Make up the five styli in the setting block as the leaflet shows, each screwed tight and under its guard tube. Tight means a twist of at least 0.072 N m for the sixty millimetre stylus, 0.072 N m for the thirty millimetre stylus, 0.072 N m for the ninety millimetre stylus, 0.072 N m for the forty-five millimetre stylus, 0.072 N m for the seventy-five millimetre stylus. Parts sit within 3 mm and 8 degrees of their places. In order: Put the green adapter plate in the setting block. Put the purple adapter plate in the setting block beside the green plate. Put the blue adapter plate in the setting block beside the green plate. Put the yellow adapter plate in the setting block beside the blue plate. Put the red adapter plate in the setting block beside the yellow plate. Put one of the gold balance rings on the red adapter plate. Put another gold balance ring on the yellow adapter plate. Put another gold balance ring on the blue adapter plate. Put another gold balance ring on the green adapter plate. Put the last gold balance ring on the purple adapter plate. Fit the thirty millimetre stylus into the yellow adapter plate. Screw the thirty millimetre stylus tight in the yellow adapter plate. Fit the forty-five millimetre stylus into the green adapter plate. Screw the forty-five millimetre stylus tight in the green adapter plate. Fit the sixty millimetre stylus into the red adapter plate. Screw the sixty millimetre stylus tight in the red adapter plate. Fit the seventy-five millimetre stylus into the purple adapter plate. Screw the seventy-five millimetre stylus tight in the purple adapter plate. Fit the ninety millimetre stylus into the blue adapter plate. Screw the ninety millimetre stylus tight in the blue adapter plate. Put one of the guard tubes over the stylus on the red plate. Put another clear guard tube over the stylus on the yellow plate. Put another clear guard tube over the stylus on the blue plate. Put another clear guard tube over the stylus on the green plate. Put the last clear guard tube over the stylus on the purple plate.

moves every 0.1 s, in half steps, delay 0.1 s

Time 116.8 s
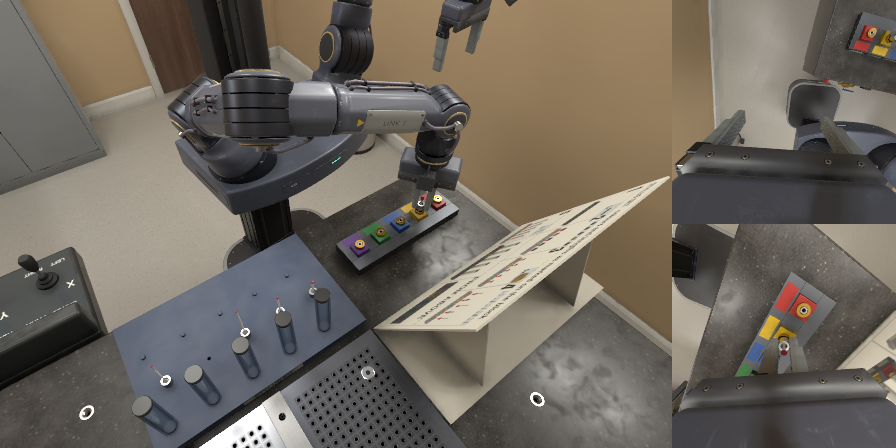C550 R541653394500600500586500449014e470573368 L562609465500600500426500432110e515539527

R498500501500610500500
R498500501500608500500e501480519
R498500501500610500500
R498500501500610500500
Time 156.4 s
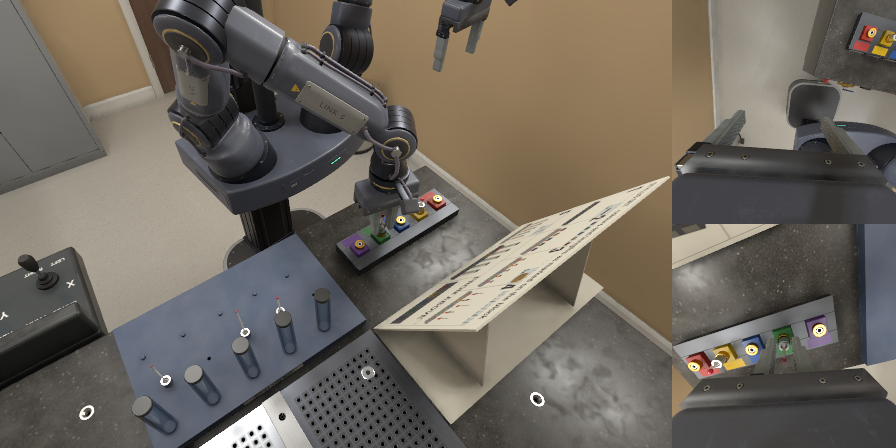C550 R519653378500600500418500443022e453552379 L562609465500600500426500432110e515539527

R498498501500390500500
R498498500500390500500
R498500500500390500500e491522471
R498500501500390500500
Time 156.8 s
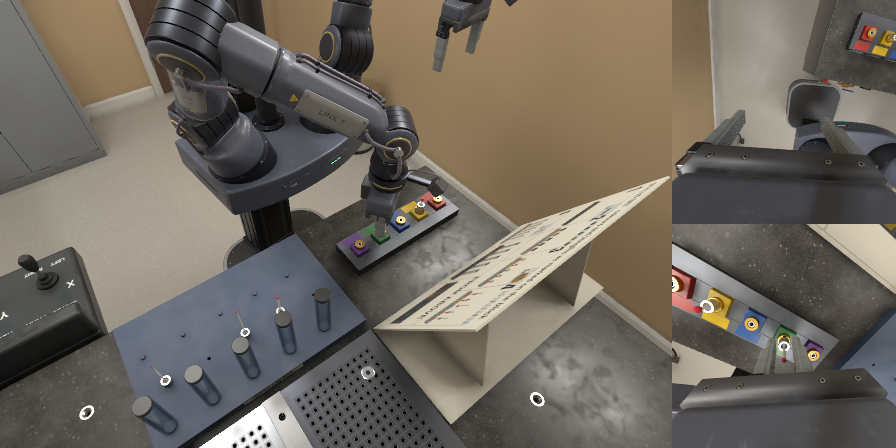C550 R519653378500600500486500401022e451556373 L562609465500600500426500432110e515539527

R498498501500390500500
R498498501500392500500
R498500500500390500500e493526471
R498500500500390500500
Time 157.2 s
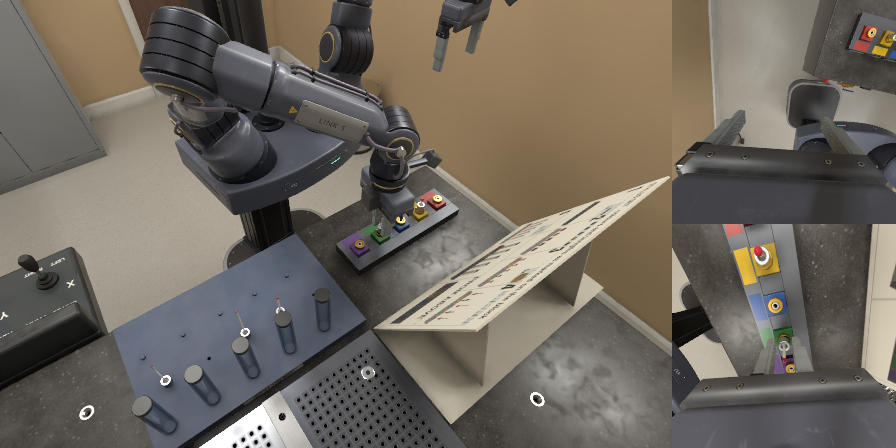C550 R519653379500600500564500424022e449560367 L562609465500600500426500432110e515540527

R498498500500392500500
R500498502500390500500
R500498502500390500500e494528476
R498500501500388498500
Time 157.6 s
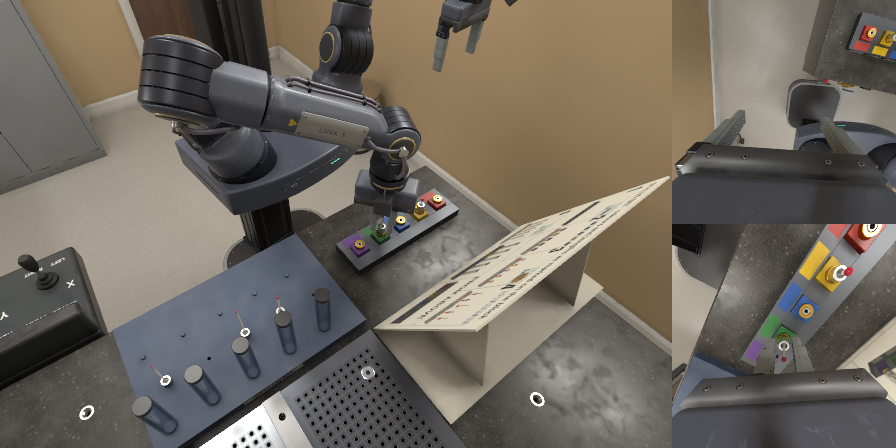C550 R519653378500600500600500495022e448566362 L562609465500600500426500432110e515540527

R498500500500390498500
R498498501500392500500
R500498502500390500500e499530479
R498500500500388500500
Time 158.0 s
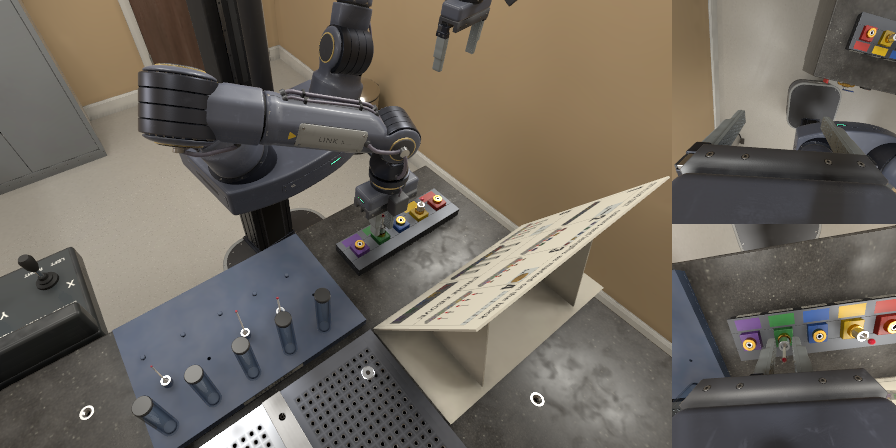C550 R519653378500600500570500571022e447572358 L562609465500600500426500432110e515540527

R498500500500398500500
R498498501500438500500
R498498501500478500500
hold
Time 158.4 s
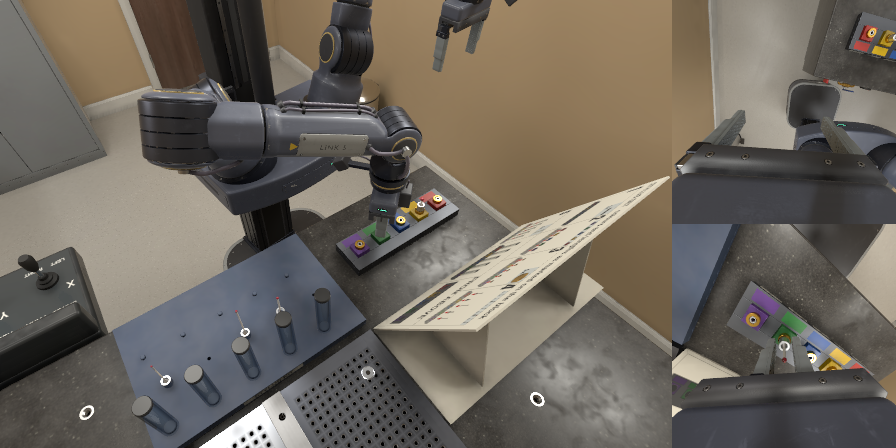C550 R519653378500600500519500598022e446575356 L562609465500600500426500432110e515540527

R500500502500500498477
hold
hold
hold
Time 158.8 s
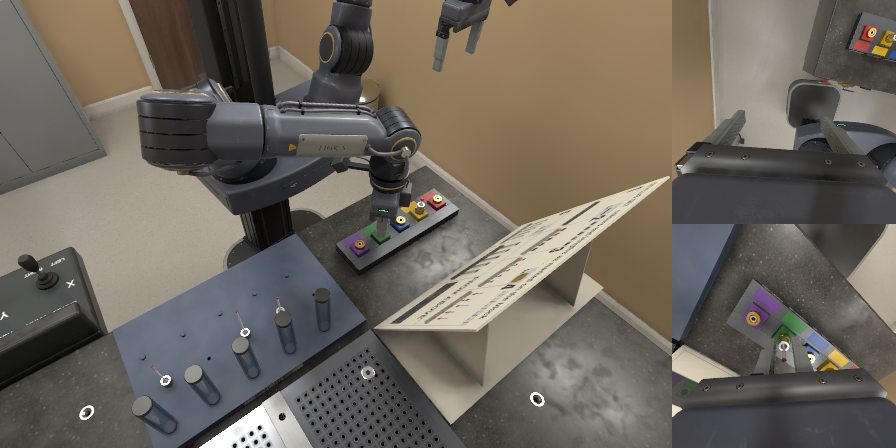C550 R519653378500600500518500598022e446575356 L562609465500600500426500432110e515540527

hold
hold
hold
hold
R498498501500546500500e503492505
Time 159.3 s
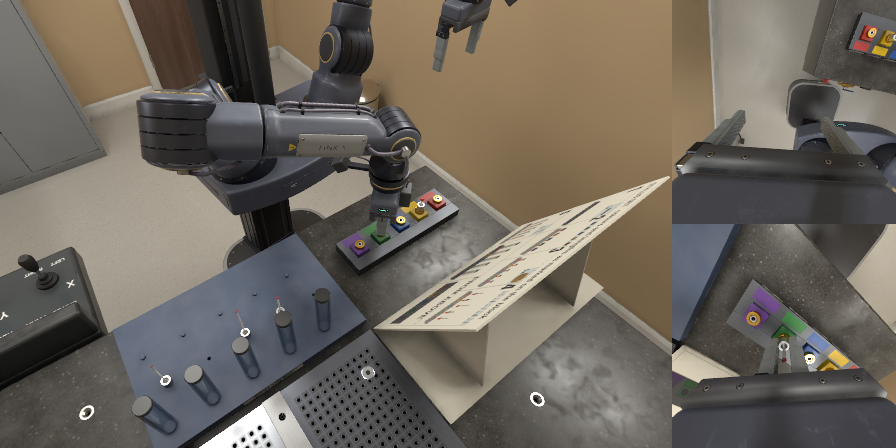C550 R519653378500600500518500598014e446575356 L562609465500600500426500432110e515540527

R498498501500594500500
R498498501500608500500
R498498501500608502500e506476518
R498498501500610502500
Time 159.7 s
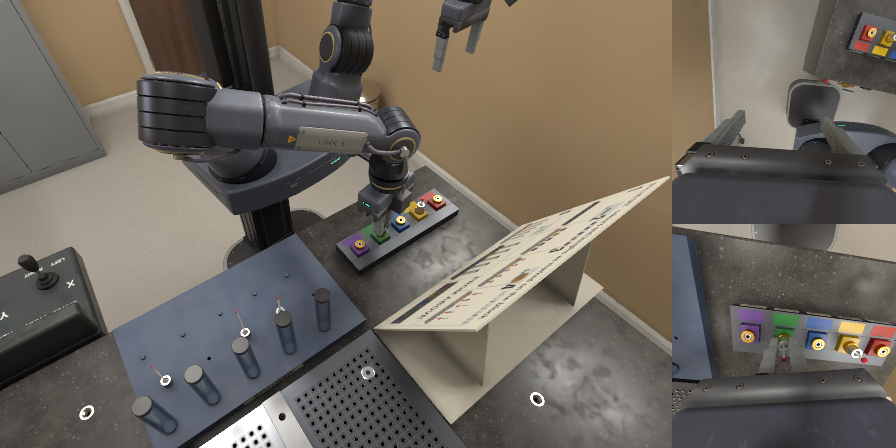C550 R519653378500600500581500558014e447570359 L562609465500600500426500432110e515540527

R498498501500608500500
R498498501500610500500
R498498501500608500500e506480518
R498498501500610500500
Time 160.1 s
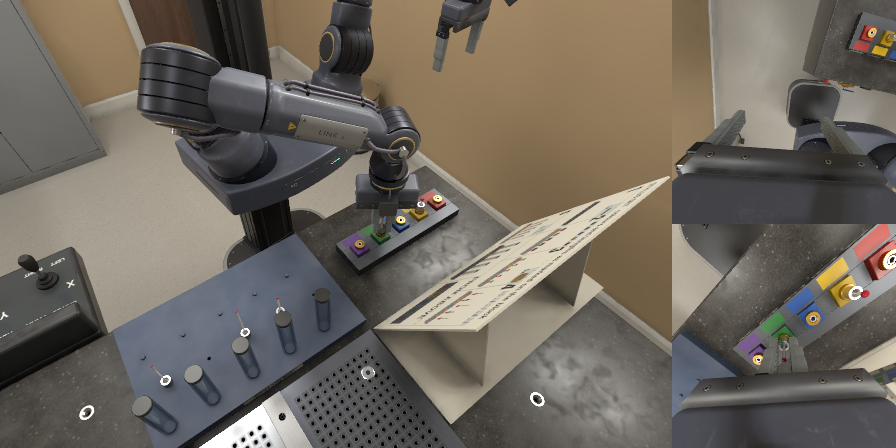C550 R519653378500600500598500480014e448564364 L562609465500600500426500432110e515540527

R498500501500610500500
R498498501500612500500
R498498501500610500500
R498500501500608500500
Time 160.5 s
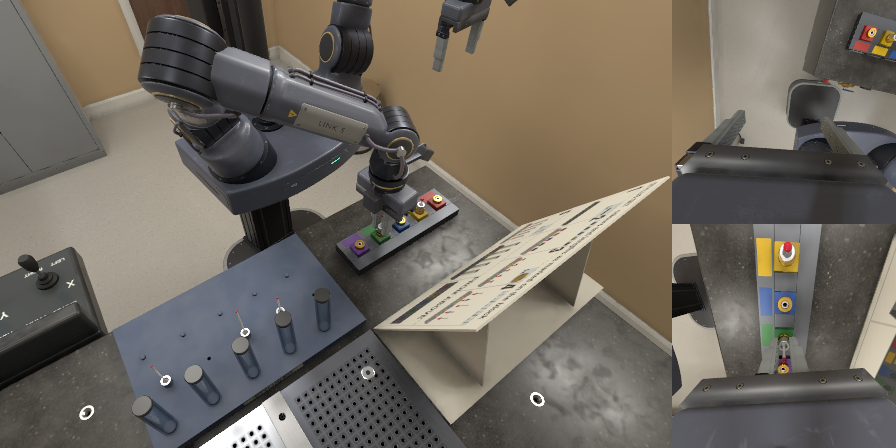C550 R519653378500600500550500414014e450558370 L562609465500600500426500432110e515539527

R498500500500608500500e508486518
R498500500500608500500
R498500500500608500500
R498500501500610500500
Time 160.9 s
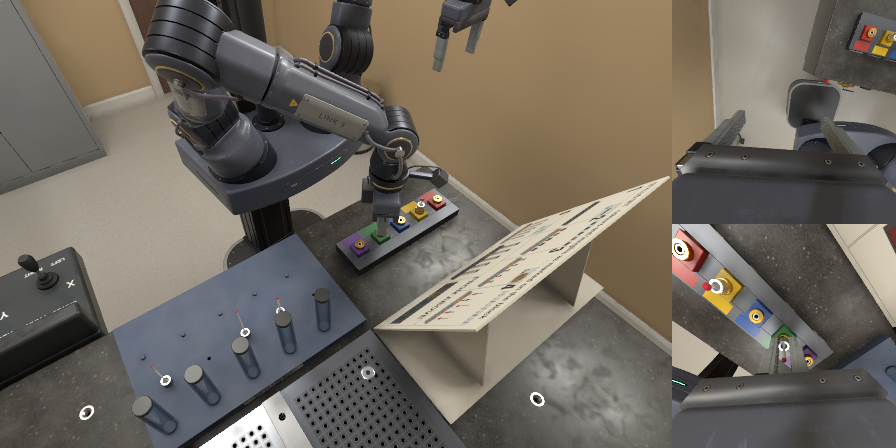C550 R519653378500600500471500404014e451554375 L562609465500600500426500432110e515540527

R498500501500610500500
R498500501500612500500
R498500501500608500500
R498500500500608500500e509488521
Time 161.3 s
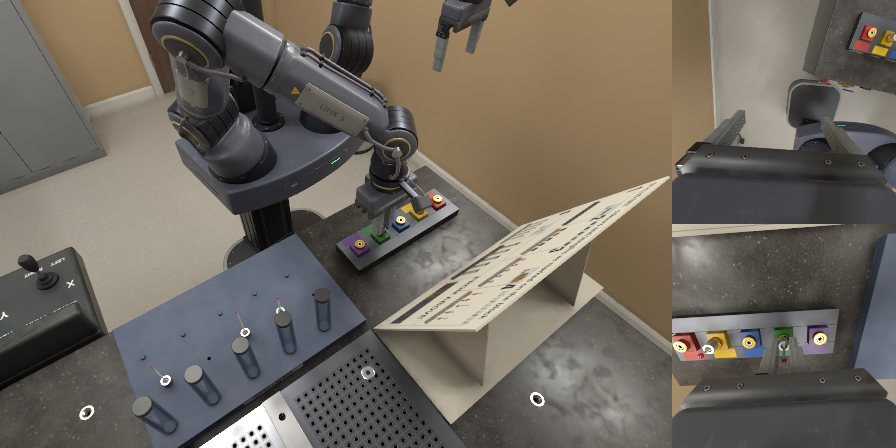C550 R519653378500600500409500458014e454551381 L562609465500600500426500432110e515540527

R498500500500608500500
R498500500500608500500
R498500501498612500500
R498500501498608500500
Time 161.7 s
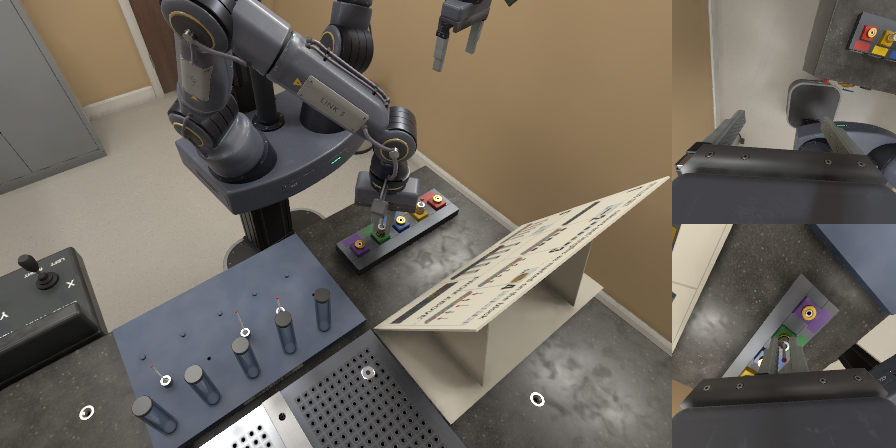C550 R519653378500600500407500537014e456548387 L562609465500600500426500432110e515539527

R498500501500610500500
R498500501500612500500e510494525
R498500501500604500510
R498500501500564500508
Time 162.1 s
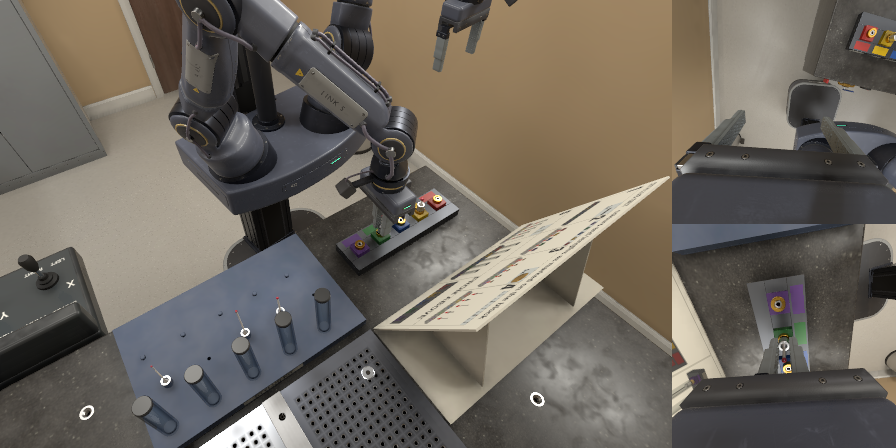C550 R519653378500600500464500593014e459546393 L562609465500600500426500432110e515540527

R498500501500522500500
hold
hold
hold
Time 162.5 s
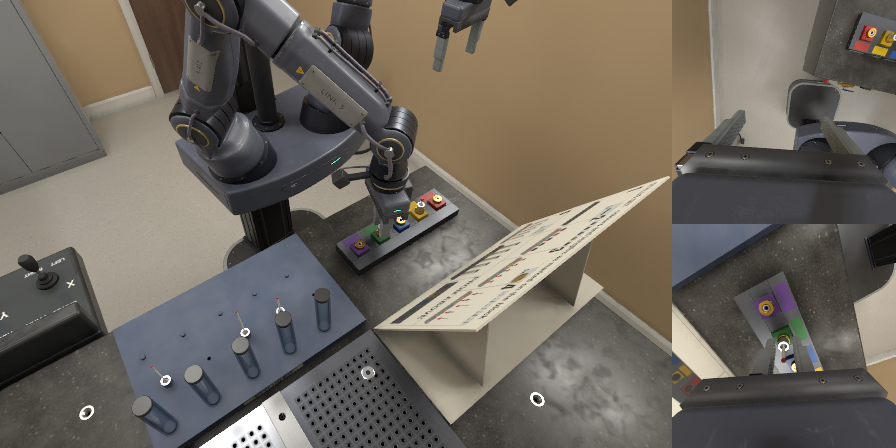C550 R519653378500600500473500596022e459546394 L562609465500600500426500432110e515540527

R498498500500492500500
R498498500500454500500
R498498500500414500500
R498498500500396498500
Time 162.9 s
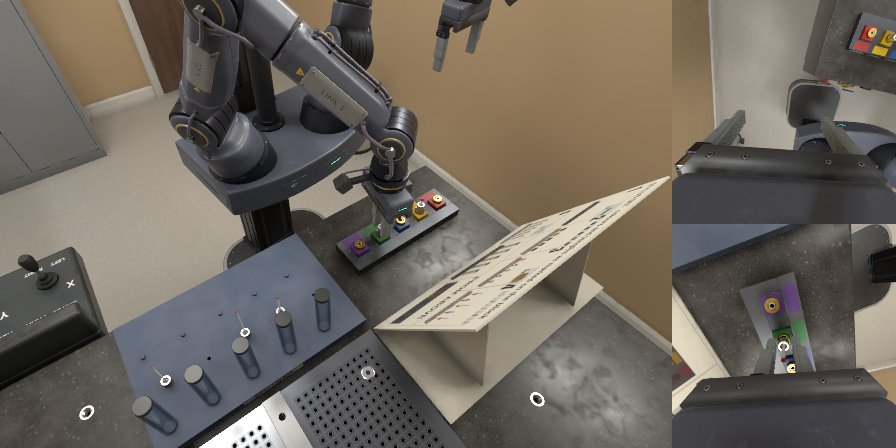C550 R519653378499600500443499582022e458547391 L562609465500600500426500432110e515540527

R500498500500392498500
R498500501500392500500
R498500501500392500500e488514466
R498498501500390500500
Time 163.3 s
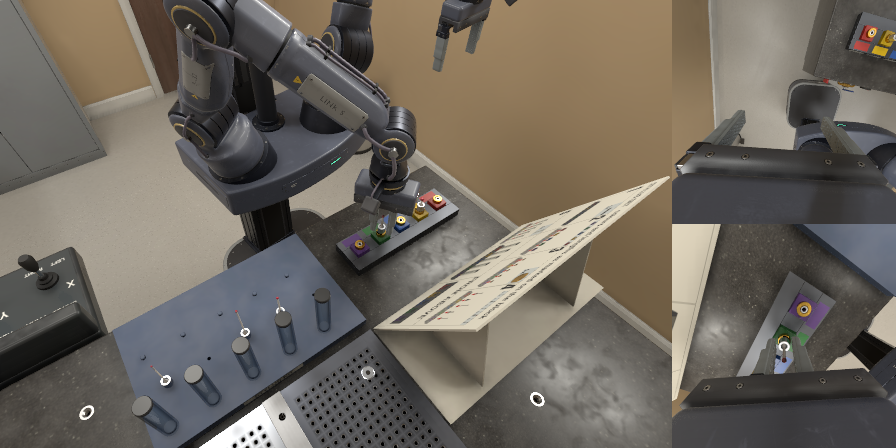C550 R519653378500600500401500513022e455549385 L562609465500600500426500432110e515540527

R498498500500392500500
R498500501500394500500
R498500501500392500500
R498498500500392500500
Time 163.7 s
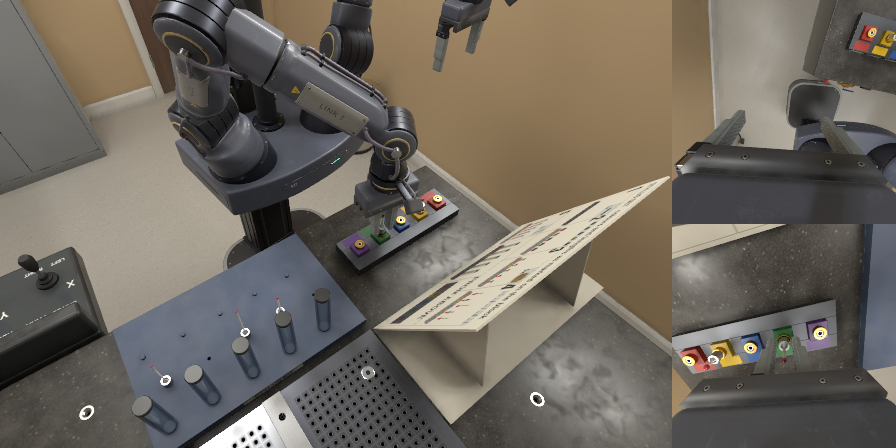C550 R519653378500600500422500437022e453552379 L562609465500600500426500432110e515540527

R498498500500392500500e489520468
R500498500500392500500
R498500501500392500500
R498500501500392500500
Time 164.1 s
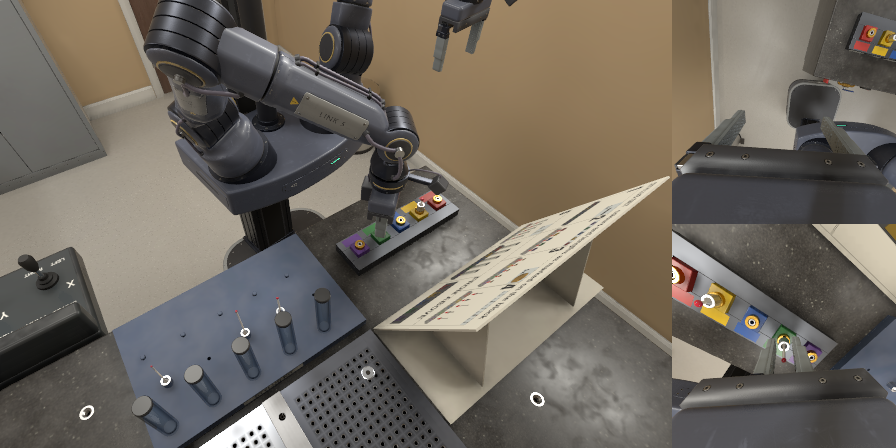C550 R519653378500600500493500400022e451556373 L562609465500600500426500432110e515540527

R498498501500390500500
R498498500500392500500
R498500500500392500500e493526471
R500500502500392500500
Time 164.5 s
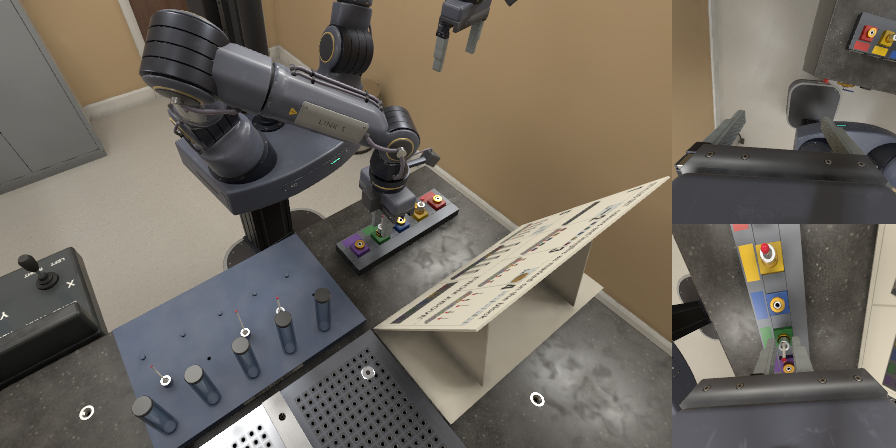C550 R519653378500600500568500427022e449560367 L562609465500600500426500432110e515540527

R498498501500392500500
R498498501500392500500
R498500501500390500500e494528474
R500500500500392500500
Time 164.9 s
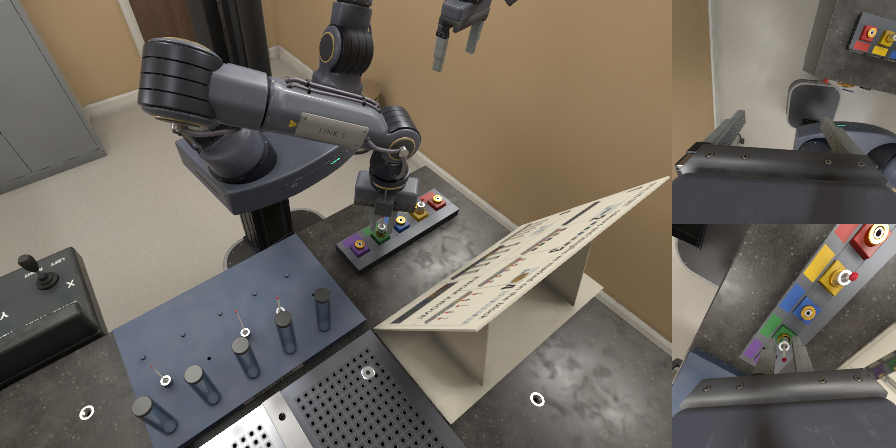C550 R519653378500600500600500500022e448566362 L562609465500600500426500432110e515540527

R498498500500392500500
R498498501500392500500
R498500501500390498500e495530478
R498500501500390500500
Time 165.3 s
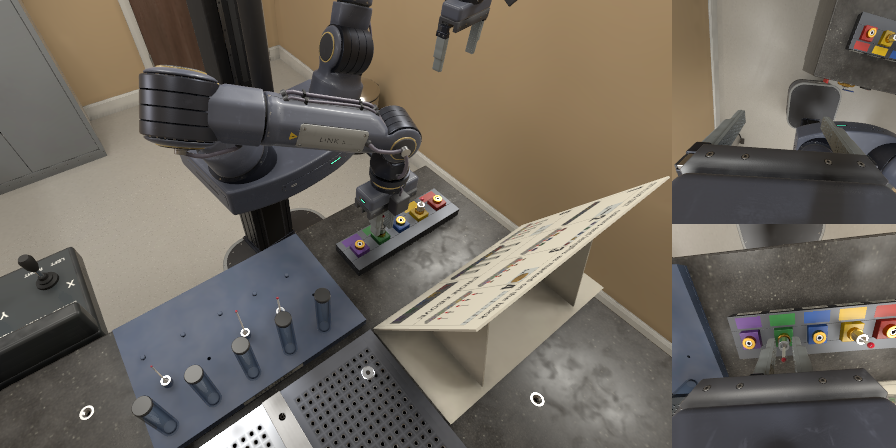C550 R519653378500600500567500574022e447571358 L562609465500600500426500432110e515539527

R498498500500402500500
R500498500500438500500
hold
R498500501500496500500
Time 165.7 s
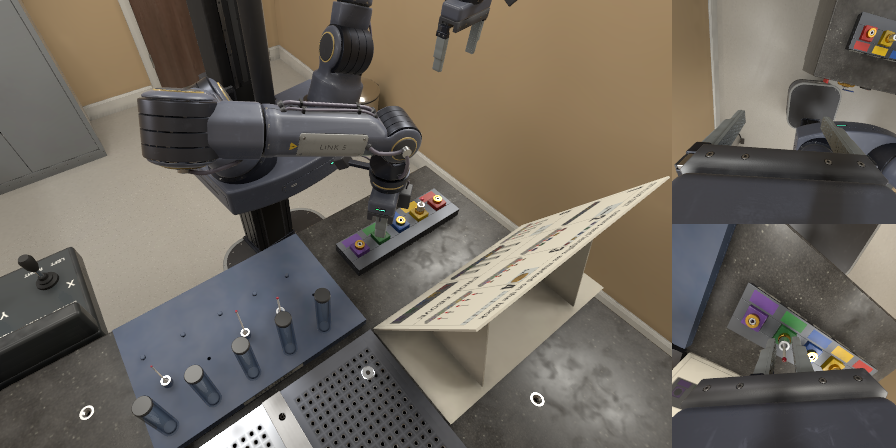C550 R519653378500600500526500597022e447575356 L562609465500600500426500432110e515539527

R498500501500500500478
hold
R500498502
hold
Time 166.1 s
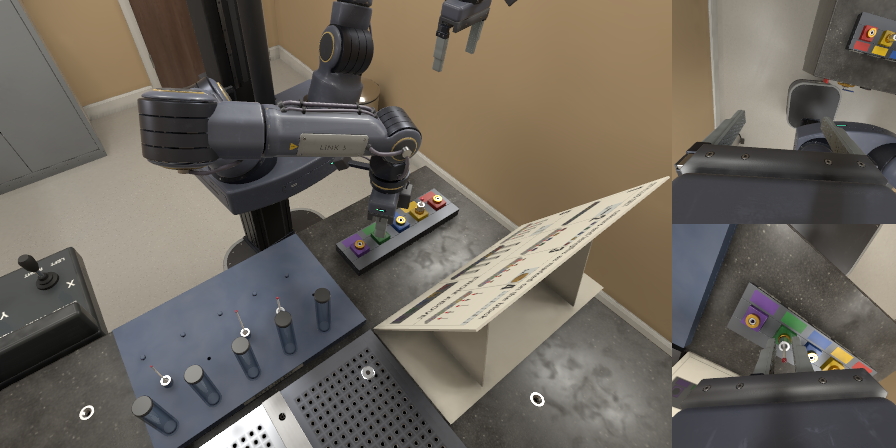C550 R519653378500600500526500597019e447575356 L562609465500600500426500432110e515539527

hold
hold
hold
hold
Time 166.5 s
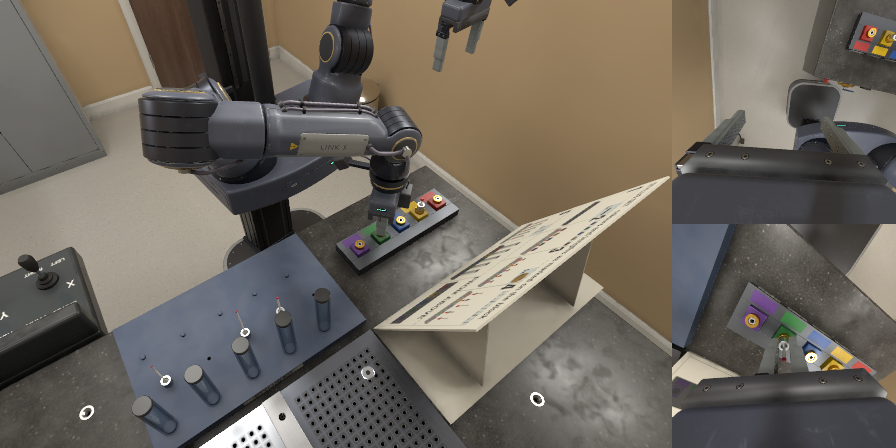C550 R519653378500600500526500597014e447575356 L562609465500600500426500432110e515539527

R498498501500546500500e499494504
R498498501500592500500
R498498501500608500500
R498498501500610500500
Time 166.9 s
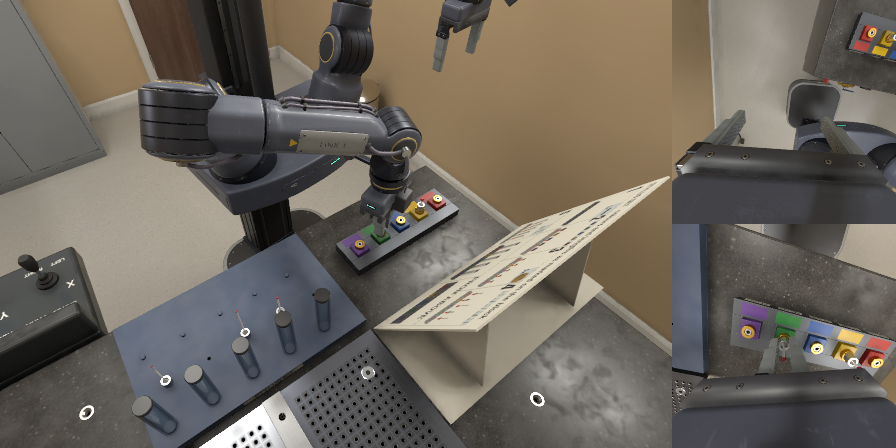C550 R519653378500600500572500570014e447571358 L562609465500600500426500432110e515540527

R498500501500610500500e504476517
R498500501500610500500
R498500501500610500500
R498500501500608500500
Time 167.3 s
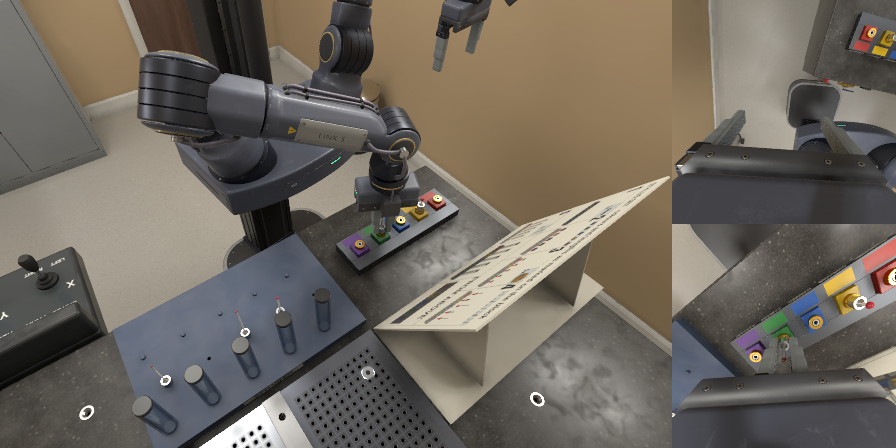C550 R519653378500600500600500494014e448565363 L562609465500600500426500432110e515539527

R498500501500610500500e507480520
R498500501500608500500
R498500501500610500500
R498500501500610502500
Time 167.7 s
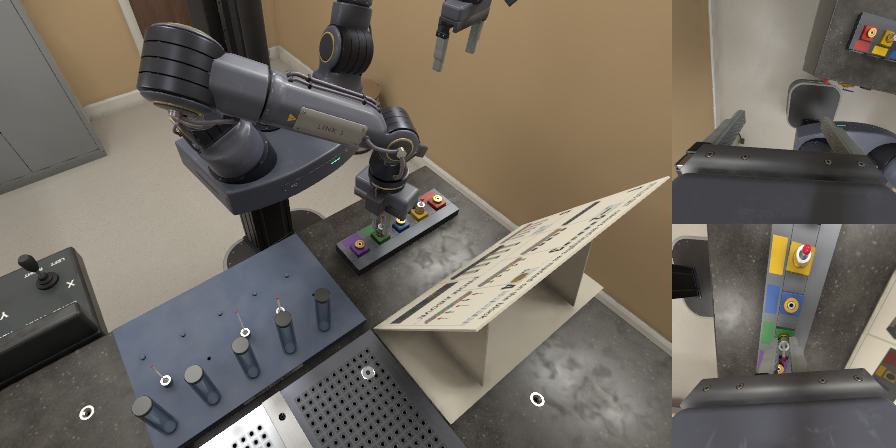C550 R519653378501600500563500423014e449560368 L562609465500600500426500432110e515540527

R498500501500610502500e511482521
R498500500500612500500
R498500500500608500500
R498500501500610500500
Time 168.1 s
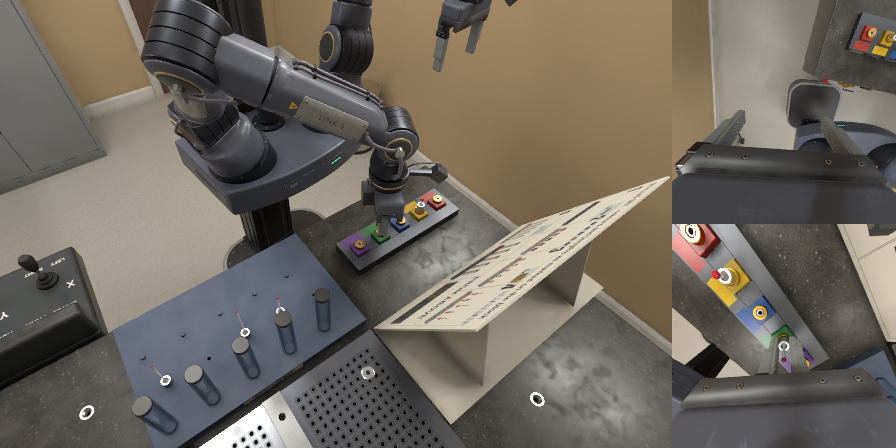C550 R519653378500600500486500401014e451555373 L562609465500600500426500432110e515539527

R498500501500610500500
R498500500500612500500
R498500500500612500500e509488523
R498500500500608500500
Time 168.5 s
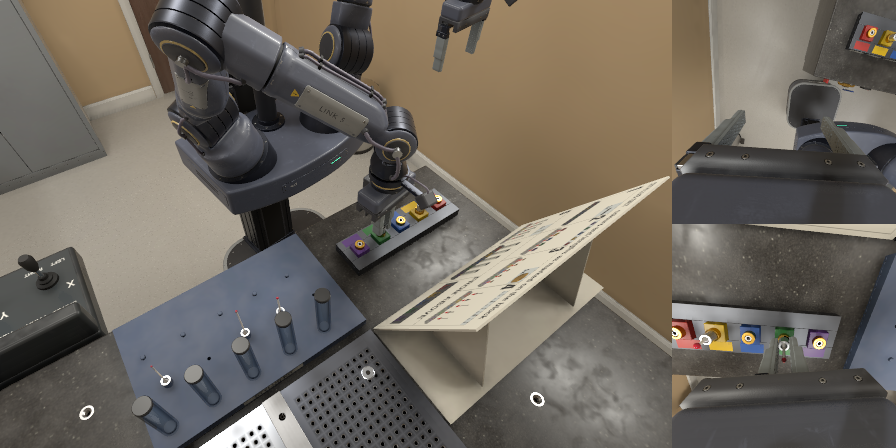C550 R519653378500600500417500444014e453552379 L562609465500600500426500432110e515539527

R498500500500610500500
R498500501500610500500
R498500501500606500500
R498500501500606500500
